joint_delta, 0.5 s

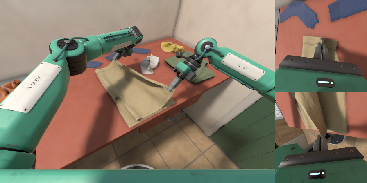R joints 73 51 -65 110 -63 86 -151, 487 -157 932, -31 54 -79, 39 -69 -62, 2. L joints 95 0 -107 41 71 -101 61, 797 143 901, 12 63 -77, 43 -73 -53, 4. Torso joints 521. Base. Head 0 48. Camera 135 -2 1310, 67 0 -75, 0 -100 0

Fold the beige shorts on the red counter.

R427515504461516473413498 L472453472434469502466498 B500500500 E500500
